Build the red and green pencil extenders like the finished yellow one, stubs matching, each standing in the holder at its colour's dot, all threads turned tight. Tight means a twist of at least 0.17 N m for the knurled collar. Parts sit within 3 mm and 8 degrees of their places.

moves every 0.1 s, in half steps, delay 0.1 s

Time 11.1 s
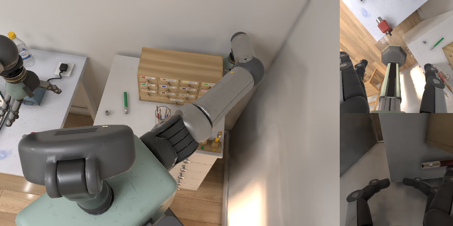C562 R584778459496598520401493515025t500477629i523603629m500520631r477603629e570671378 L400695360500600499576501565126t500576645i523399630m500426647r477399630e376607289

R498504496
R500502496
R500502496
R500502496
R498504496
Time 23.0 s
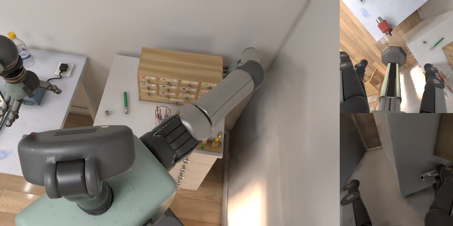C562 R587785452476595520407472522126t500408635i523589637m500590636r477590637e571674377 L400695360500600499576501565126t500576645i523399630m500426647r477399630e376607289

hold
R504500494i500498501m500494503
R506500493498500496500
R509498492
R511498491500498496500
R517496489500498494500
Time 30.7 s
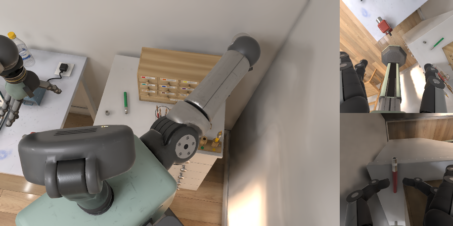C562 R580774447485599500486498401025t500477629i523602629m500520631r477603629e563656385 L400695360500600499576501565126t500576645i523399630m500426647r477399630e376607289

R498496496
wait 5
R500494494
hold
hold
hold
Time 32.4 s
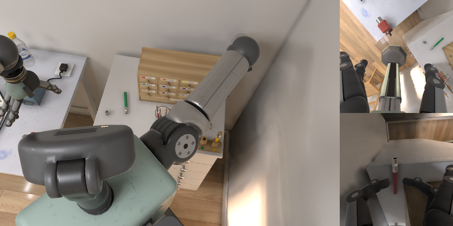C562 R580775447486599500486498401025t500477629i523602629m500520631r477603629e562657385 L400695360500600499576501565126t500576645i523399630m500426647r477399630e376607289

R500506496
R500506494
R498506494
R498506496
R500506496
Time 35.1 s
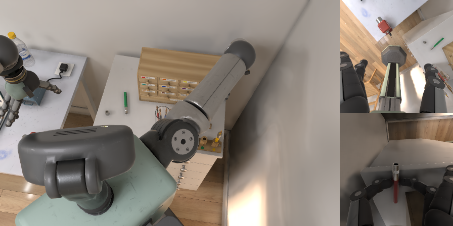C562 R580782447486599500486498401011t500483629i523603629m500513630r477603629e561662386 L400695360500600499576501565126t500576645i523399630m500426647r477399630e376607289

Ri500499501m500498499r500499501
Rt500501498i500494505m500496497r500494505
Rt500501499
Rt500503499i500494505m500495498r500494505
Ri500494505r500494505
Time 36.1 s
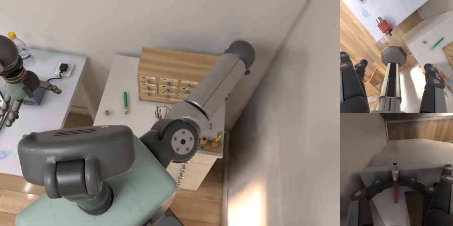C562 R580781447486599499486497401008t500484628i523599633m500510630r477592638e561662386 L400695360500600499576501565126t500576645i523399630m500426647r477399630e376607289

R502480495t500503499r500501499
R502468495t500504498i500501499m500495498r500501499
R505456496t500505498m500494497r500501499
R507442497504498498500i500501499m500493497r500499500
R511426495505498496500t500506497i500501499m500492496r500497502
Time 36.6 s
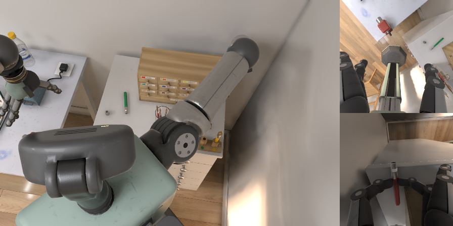C562 R581775447486599500486498401006t500485628i523595636m500510630r477593636e563657385 L400695360500600499576501565126t500576645i523399630m500426647r477399630e376607289

R514410496506500493500i500499501m500491495r500494504
R516400497509500492500i500498502r500493504
R518394497511500489500i500497502r500493504e486414478
R519394499511500489500i500497502r500493504
R516396497509498490500i500497502r500493504
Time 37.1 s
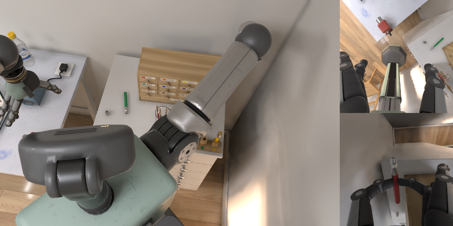C562 R586751447493599508487507401006t500486629i523591638m500510630r477586641e562635378 L400695360500600499576501565126t500576645i523399630m500426647r477399630e376607289

R514396496511498491500i500497502r500494503
R505396491513498490500
R495396483513498490500
R473412468512498493500
R449440450512498497500
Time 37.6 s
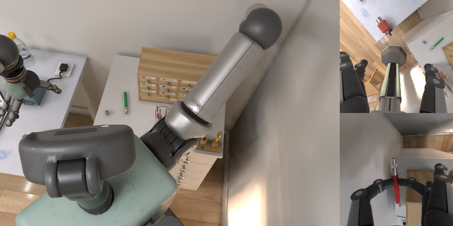C562 R588723446503598519490519402006t500486629i523588641m500510630r477579645e558614366 L400695360500600499576501565126t500576645i523399630m500426647r477399630e376607289

R430468438509498501500
R423490435502496504500e508472442
R416502440493496509500e531498454
R413506448482498514500t500506497m500490495r500499500e539518475
R419512456472498516500t500508496m500488493e536532504
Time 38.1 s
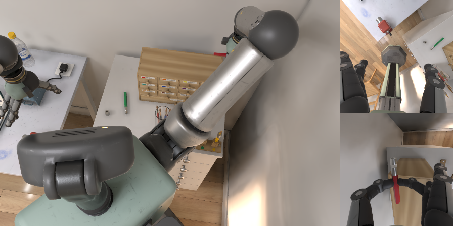C562 R569715431501597524492524403006t500486629i523588641m500509630r477579645e558602349 L400695360500600499576501565126t500576645i523399630m500426647r477399630e376607289

R430520467469498515500t500509495m500486492e526540530
R449526478474498511500t500510494m500484490e511534541
R473532488485498506500t500509495i500499501m500485491
R489526494494500502500t500506497m500491495r500499501
R498514494
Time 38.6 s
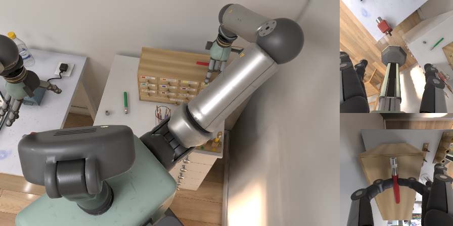C562 R553722424490599502492501400005t500486629i523588641m500509631r477578645e564610353 L400695360500600499576501565126t500576645i523399630m500426647r477399630e376608289

R500504496i500501499
hold
hold
hold
hold
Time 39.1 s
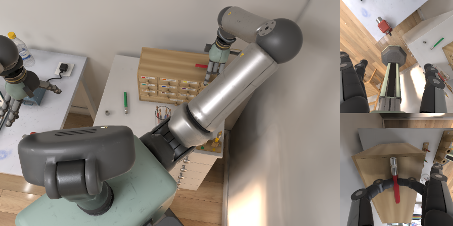C562 R553724423490599501492501400005t500486629i523585643m500509631r477577646e565611354 L400695360500600499576501565126t500576645i523399630m500426647r477399630e376607289

hold
R501500497
hold
hold
hold
R499498498499500498500
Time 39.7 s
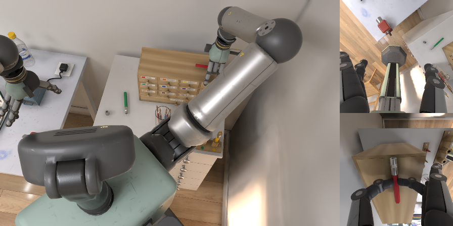C562 R553724424490599501492501400005t500486629i523584643m500509631r477577646e565611355 L400695360500600499576501565126t500576645i523399630m500426647r477399630e376607289

R498500496499500492500
R500504496499500487500
R500504496500500485500
R498504496499500487500
R498504496500500494500
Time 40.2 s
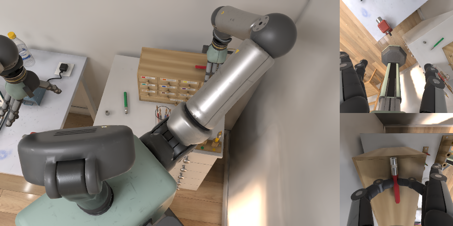C562 R553725423499600501492501400005t500486629i523584643m500509631r477577646e562610357 L400695360500600499576501565126t500576645i523399630m500426647r477399630e376607289

R501506497
R501504497
R500502496
R500502496
R498502496
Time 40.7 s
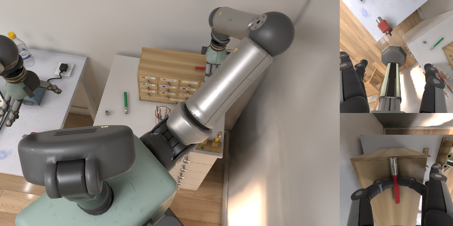C562 R553727423501600500492500400005t500486629i523584643m500509631r477577646e561610359 L400695360500600499576501565126t500576645i523399630m500426647r477399630e376607289

R498498496t500506496m500490494r500501499
Rt500507496m500489494
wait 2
Rm500489493
hold
Rt500505497i500503498m500492495
Rt500501499i500501499m500497499
Rt500499500i500501500m500501500
R501498497
Rt500499500i500502499
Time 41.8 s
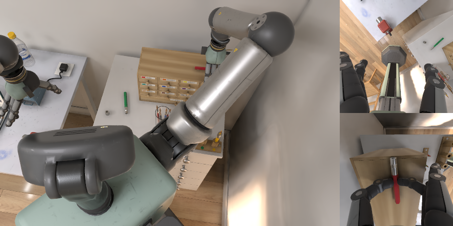C562 R553727423501600500492500400006t500485629i523582644m500510631r477578645e561611359 L400695360500600499576501565126t500576645i523399630m500426647r477399630e376607289

Rt500498500m500502500
Rt500496500i500504498m500505500r500505498
Rt500492500i500509494m500510500r500511494
Rt500491501i500510493m500511500r500517491
Rt500494500i500513490m500507500r500516490
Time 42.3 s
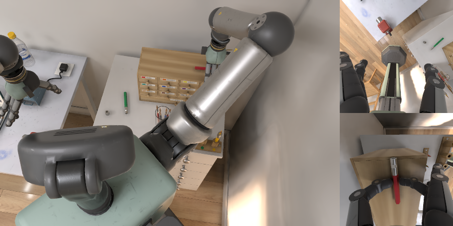C562 R553727423501600500492500400015t500482629i523587642m500515631r477582643e561611359 L400695360500600499576501565126t500576645i523399630m500426647r477399630e376607289

Rt500497500r500513491
Ri500506495
Ri500505496r500506495
hold
Rr500504496
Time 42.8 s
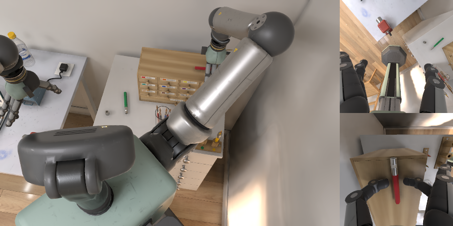C562 R553727423501600500492500400028t500476629i523596635m500522631r477599633e561611359 L400695360500600499576501565126t500576645i523399630m500426647r477399630e376607289

Ri500504496
Ri500504497r500502498
R498496496
R498494496i500504496r500503498
R497492497i500502498r500504496
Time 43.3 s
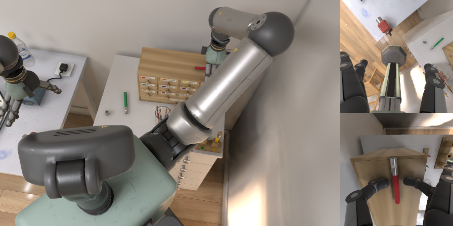C562 R553727423501600500492500400028t500476629i523601631m500522631r477600632e561611359 L400695360500600499576501565126t500576645i523399630m500426647r477399630e376607289

R493490499r500502498
R486490497
R478490499
R473494498501500502500
R473498498
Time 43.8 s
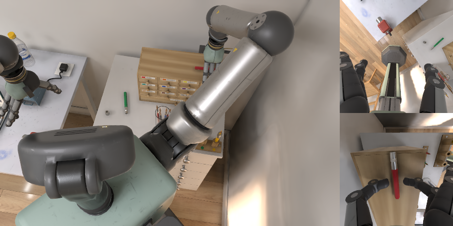C562 R550725424501600500492500400028t500476629i523603629m500522631r477603629e560610359 L400695360500600499576501565126t500576645i523399630m500426647r477399630e376607289

R480498500
R488498498
hold
R498498496
hold
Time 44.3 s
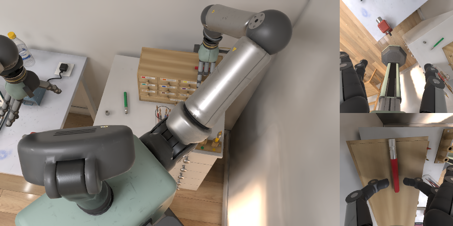C562 R546725424500600500492500400028t500476629i523603629m500522631r477602629e560610360 L400695360500600499576501565126t500576645i523399630m500426647r477399630e376607289

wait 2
R499502498
R499504498
R501504497
R500504496
R500504496
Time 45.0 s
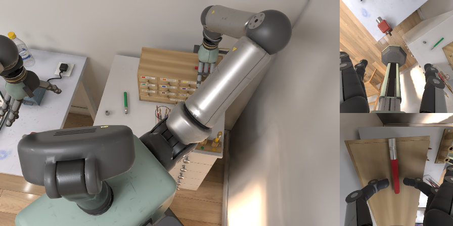C562 R546726424500600500492500400028t500476629i523603629m500522631r477602629e560611360 L400695360500600499576501565126t500576645i523399630m500426647r477399630e376607289

R498504496
R499504498
R499504498
R501504497
R500504496
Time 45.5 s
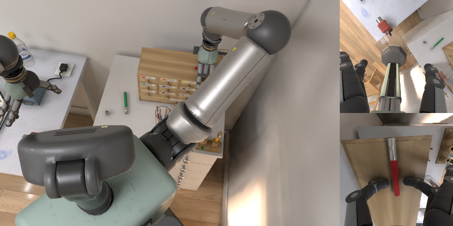C562 R546728424500600500492500400028t500476629i523603629m500522630r477602629e560611361 L400695360500600499576501565126t500576645i523399630m500426647r477399630e376607289

R500498496
Rt500501500m500501501
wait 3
Rm500501501
Rt500503500m500498500
Rt500505500m500495500
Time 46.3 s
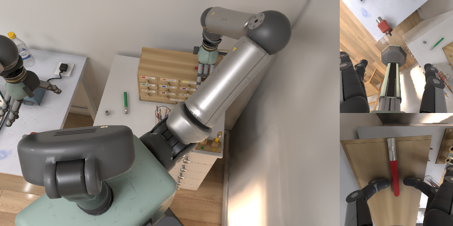C562 R546728424500600500492500400027t500477629i523603629m500521630r477602629e560611361 L400695360500600499576501565126t500576645i523399630m500426647r477399630e376607289

hold
Rt500504500m500495500
R499500498t500503500m500496500
Rt500503500m500496500
Rt500503500m500496500
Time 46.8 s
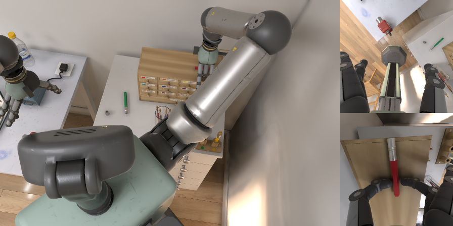C562 R546728424500600501492501400016t500482629i523603629m500516630r477602629e560612361 L400695360500600499576501565126t500576645i523399630m500426647r477399630e376607289

Rt500503500m500496500
Rt500504500m500496500
R500500496t500499500m500500501
Rt500501499i500498502m500497499r500498502
Ri500494505m500496497r500494505
Rt500502499m500496498
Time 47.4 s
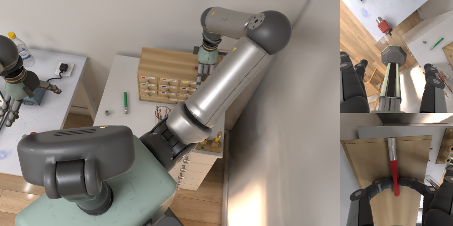C562 R546728424500600501492501400010t500484629i523603629m500512630r477602629e560612361 L400695360500600499576501565126t500576645i523399630m500426647r477399630e376607289

Rt500503499i500494505m500496498r500494505
Ri500494505r500494505
Ri500494505m500496499r500494505
Ri500493505r500494504
R501496497t500505498i500497502m500492497r500499501
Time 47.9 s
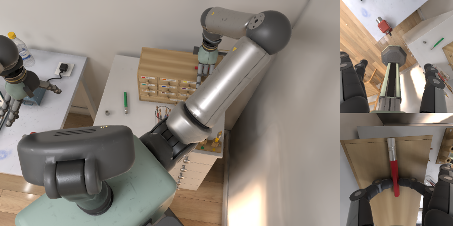C562 R546728424500600501492501400009t500484628i523594636m500511630r477594637e561612361 L400695360500600499576501565126t500576645i523399630m500426647r477399630e376607289

R501492497t500510495i500500499m500486492
R499484498t500512493i500498501m500482488r500498501
R498478496t500510494i500495503m500485490r500498502
R498470496t500512494i500493504m500483489r500497502
R495460493i500493504m500482489r500496502
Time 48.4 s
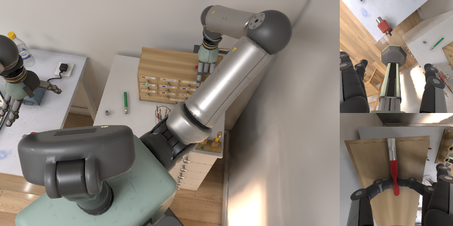C562 R546726424500600500492500400006t500486628i523589639m500509629r477590639e560610360 L400695360500600499576501565126t500576645i523399630m500426647r477399630e376607289

R485450489i500494503e497486484
R465442480498500501500i500495503r500497502e515500479
R444438470t500511493i500496502r500495502e522506480
R425440460e522510484
R416444455e512506493
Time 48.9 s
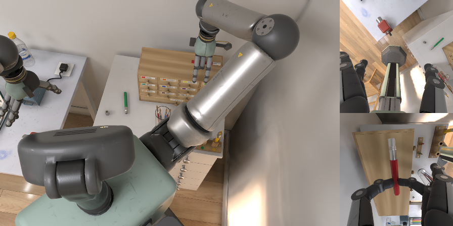C562 R538712420500600500492500400005t500487629i523580644m500510630r477585642e562608353 L400695360500600499576501565126t500576645i523399630m500426647r477399630e376607289

R411448453i500499500m500482487r500496502e508510503
R411448453e499502507
R413448454
R413448454
R413448452
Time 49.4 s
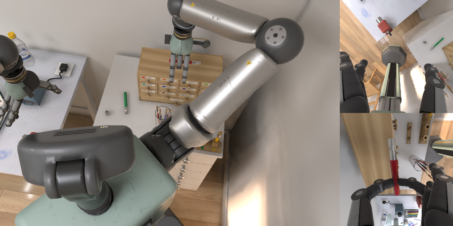C562 R515697409500600500492500400005t500487629i523578645m500510630r477579645e563608352 L400695360500600499576501565126t500576645i523399630m500426647r477399630e377607289

R417450457
R425456460
R438464467
R455474476
R471482484e489496509
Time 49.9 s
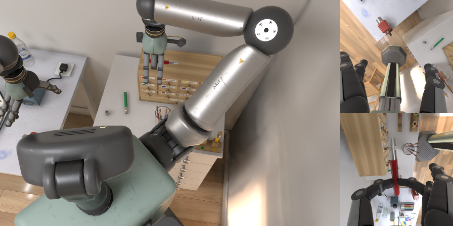C562 R494685398500600500492500400005t500487629i523578645m500510630r477578645e554601352 L400695360500600499576501565126t500576645i523399630m500426647r477399630e377607289

Re498504510
R498498496
hold
hold
B500500499
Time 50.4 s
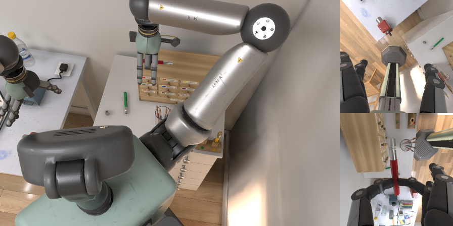C562 R490683396500600499492499400005t500487629i523578645m500510630r477578645e553601353 L400695360500600499576501565126t500576645i523399630m500426647r477399630e377607289

B500501494
B500502487
B500503480
B500504474
B501505466
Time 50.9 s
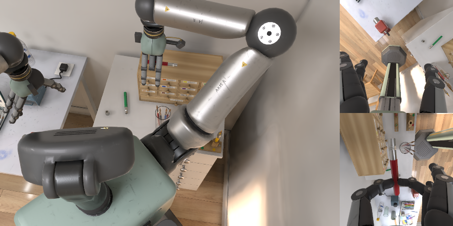C562 R495683395500600499487499401005t500487629i523578645m500510630r477578645e556601350 L404695363500600499579501561126t500576645i523399630m500426647r477399630e377607292

B501506460
B501506454
B501507449
B501508443
B501509437
